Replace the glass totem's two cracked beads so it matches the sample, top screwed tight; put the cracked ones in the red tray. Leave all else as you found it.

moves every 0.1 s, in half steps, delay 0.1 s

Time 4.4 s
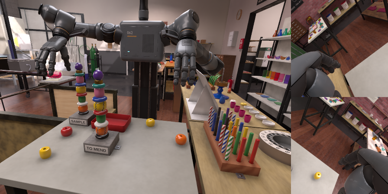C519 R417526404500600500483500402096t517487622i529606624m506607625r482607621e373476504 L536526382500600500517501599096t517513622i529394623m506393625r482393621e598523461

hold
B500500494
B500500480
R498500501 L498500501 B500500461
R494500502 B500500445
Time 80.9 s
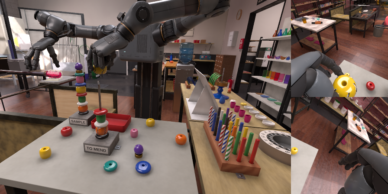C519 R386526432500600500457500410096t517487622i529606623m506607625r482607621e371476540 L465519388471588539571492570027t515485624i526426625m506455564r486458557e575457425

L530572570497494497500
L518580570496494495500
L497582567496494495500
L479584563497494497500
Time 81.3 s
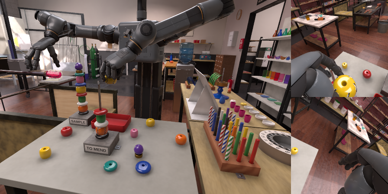C519 R386526432499600500457500410096t517487622i529606623m506607625r482607621e371476540 L471532401472589535568492573027t515485624i526426625m506455564r486458557e583458429

L467584561495494498500
L465582560494494496500
L467580559494494496500e464574471
L466580558495494498500e459578475
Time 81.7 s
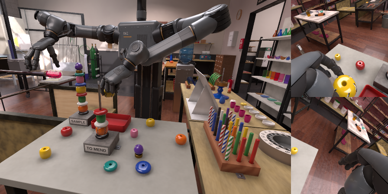C519 R386526432499600500457500410096t517487622i529606623m506607625r482607621e371476540 L465553416474592531564493577028t515485624i526426625m506455564r486458557e579472424

L467582559495494498500t506479496r500499500e456582480
L467582559495494498500
L469582554495494498500
L473582548497496497500
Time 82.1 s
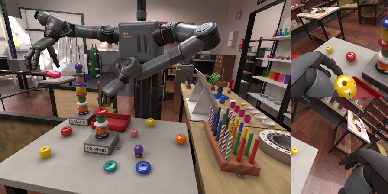C519 R386526432499600500457500410096t517487622i529606623m506607625r482607621e371476540 L458568427475593527561494579028t517485624i526426625m506455564r486457556e569490419

L483578534497498497500
L490574519e474554510
L498568507e483542511
L501558502e490536512
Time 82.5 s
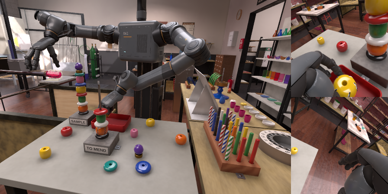C519 R386526432499600500457500410096t517487622i529606623m506607625r482607621e371476540 L454588435476594524559494581028t518485624i526426625m506455564r486457557e561505421

L503540501e495526510
L501524502
Lt502478496i498520495
L502502499
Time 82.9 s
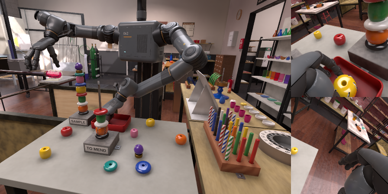C519 R386526432499600500457500410096t517487622i529606623m506607625r482607621e371476540 L454595435476594524559495581028t518486624i526427625m506455564r486457557e560511423

hold
hold
L500502500t503484498i499515497
L500500500t501494499i500505499
Lt500501500i500499500
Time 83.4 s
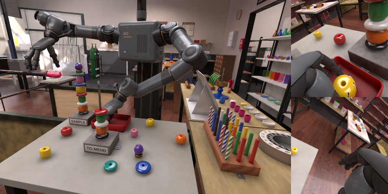C519 R386526432500600500457500410096t517487622i529606623m506607625r482607621e371476540 L454595435475594524559495581028t516485624i526426625m506455564r486457557e560511423

L500496500t500501500i500499500
L500484500t500502500i500499500
L500468500500498500500t500502500i500498500
L500442500t500505500i500494500m500500502r500501502
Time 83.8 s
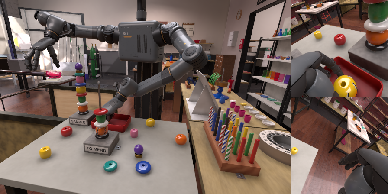C519 R386526432500600500457500410096t517487622i529606623m506607625r482607621e371476540 L454594435476594524559495581031t516487624i526424625m506455564r486457557e560511423

L504422494500500500500t500507500i501491500m500501506r500501505e511446483
L518418480501502502500t501504500i501492500m500500506r500501505e529430485
L537426463503504501500m500500506r500501505
L554440446503506503500m500500506r500501505
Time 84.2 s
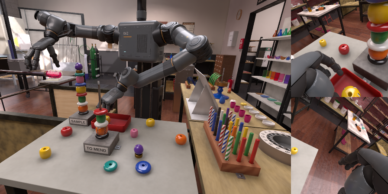C519 R386526432500600500457500410096t517487622i529606623m506607625r482607621e371476540 L456579433475594524558495581040t516493624i527416625m506456569r487458561e564500420

L565452435504506505500r500501504
L571458433504506505500r500501503
L569458434504506505500
L567458432506506504500e545424530
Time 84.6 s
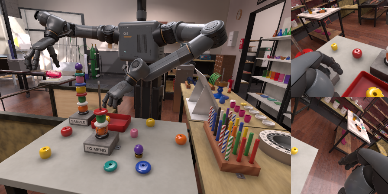C519 R386526432500600500457500410096t517487622i529606623m506607625r482607621e371476540 L469568420473592527562495578041t517493623i527415625m506456574r487459566e579485424

L563458429506508504500e531420527
L549462426504508505500e510424515
L533468424504506505500e483428500
L503476422506506504500e442426477
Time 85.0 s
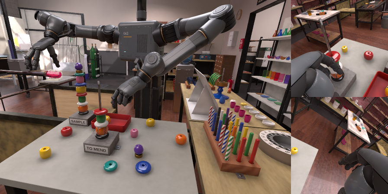C519 R386526432500600500457500410096t517487622i529606623m506607625r482607621e371476540 L482559405472590532566494575041t517493623i527415625m506456574r487460566e586469429

L469488424507508506500
L447492421504506505500e344416454
L436494419501504502500e352454463
L434508450503504501500e407506473
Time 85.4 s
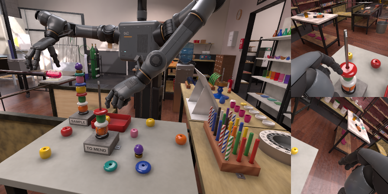C519 R386526432499600500457500410096t517487622i529606623m506607625r482607621e371476540 L477556388469587538571495571041t517493624i527415625m506456574r487460566e564452422

L445526491e466542478
L465534515501500502500e504552483
L481528522e520542490
L489516517e519530495
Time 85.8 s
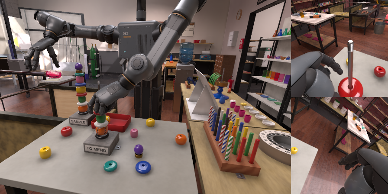C519 R386527432500600500457500410096t517487622i529606623m506607625r482607621e371476540 L465560384470587540572494569041t517493624i527414625m506456574r487460566e551456417

L493508509e512518498
Le506506500
hold
hold
